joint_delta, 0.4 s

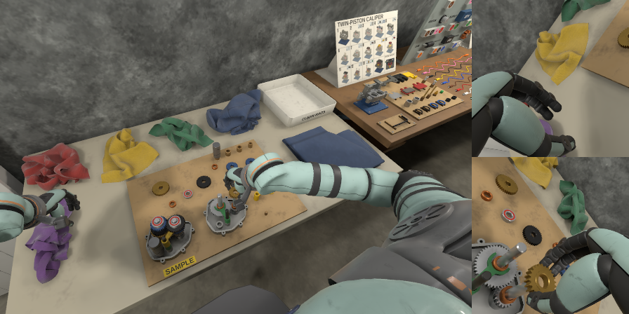R joints 17 55 -39 126 46 -83 77, 388 -223 131, 0 0 -100, 99 12 0, 28, tips 13 20 104, 21 60 105, 5 61 105. L joints 66 59 -82 104 57 -55 78, 508 178 161, 0 0 -100, -96 28 0, 30, tips 13 -18 105, 20 -60 106, 6 -60 105. Torso joints 358. Base. Camera 77 -39 687, 57 -33 -75, -49 -87 1

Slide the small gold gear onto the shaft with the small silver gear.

R483483484469454540482485t501513497i499495499m500494498 L500500500500500500500501t500500500i500500500m500500500 B500500500
